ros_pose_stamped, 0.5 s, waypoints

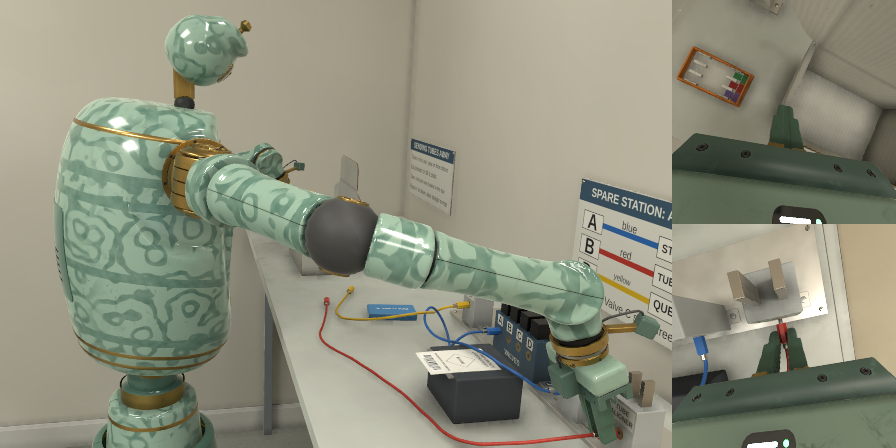R 514 -642 60, 35 -7 -93, -17 -98 1, 12. L 469 471 96, 50 4 -86, 6 -100 -1, 0. Base. Camera -110 -1192 506, 38 90 -23, 93 -38 3
right_pose: {position: {x: 0.5139, y: -0.6422, z: 0.0597}, orientation: {x: 0.979, y: -0.085, z: 0.182, w: 0.020}}
right_gripper: {position: 0.0116}
left_pose: {position: {x: 0.4692, y: 0.4708, z: 0.0963}, orientation: {x: -0.965, y: -0.030, z: -0.260, w: 0.012}}
left_gripper: {position: 0.0000}
base: {forward: 0.0000, left: 0.0000, turn_left: 0.000}

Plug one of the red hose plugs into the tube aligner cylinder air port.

right_pose: {position: {x: 0.5247, y: -0.6423, z: 0.0597}, orientation: {x: 0.979, y: -0.082, z: 0.184, w: 0.020}}
right_gripper: {position: 0.0000}
left_pose: {position: {x: 0.4696, y: 0.4713, z: 0.0941}, orientation: {x: -0.965, y: -0.026, z: -0.259, w: 0.011}}
base: {forward: -0.0001, left: 0.0000, turn_left: -0.001}
